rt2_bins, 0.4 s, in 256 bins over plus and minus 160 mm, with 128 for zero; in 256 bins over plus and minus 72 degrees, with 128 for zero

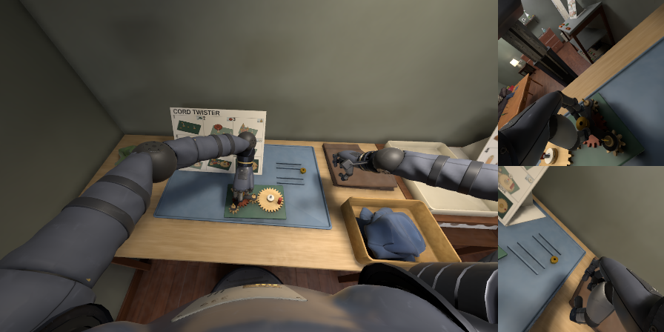R 469 -409 144, 0 0 -100, 100 0 0, 18, tips 17 24 106, 17 70 108, 6 43 74, -10 40 66, -21 39 60. L 456 -11 76, 0 0 -100, 97 -23 0, 19, tips 16 -31 124, 23 -65 125, 6 -67 125, -10 -43 56, -22 -41 51. Camera 124 -10 691, 60 -7 -79, -12 -99 0

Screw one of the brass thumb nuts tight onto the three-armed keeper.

0 128 128 128 128 128 128 206 128 128 128 128 128 128 128 128 128 128 128 128 128 128 128 128 128 128 128 129 111 243 127 131 129 129 127 128 128 128 128 128 128 128 128 128 128
